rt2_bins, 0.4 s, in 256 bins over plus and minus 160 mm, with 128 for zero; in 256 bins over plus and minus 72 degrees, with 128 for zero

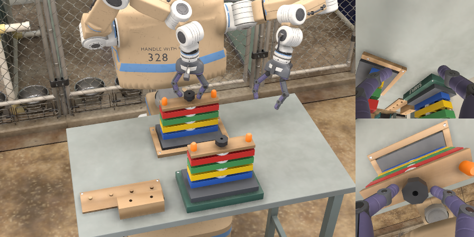R 318 3 1050, 0 0 -100, -41 -91 0, 47, tips 0 -32 146, 0 32 147. L 346 275 995, 23 -33 -91, 82 58 0, 70, tips 0 44 146, 0 -43 147. Base. Camera 1748 -357 2168, -75 17 -64, 22 97 -1

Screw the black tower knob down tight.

0 128 128 128 128 128 208 158 128 128 128 128 128 128 128 128 128 128 128 128 115 128 128 128 128 128 128 128 128 128
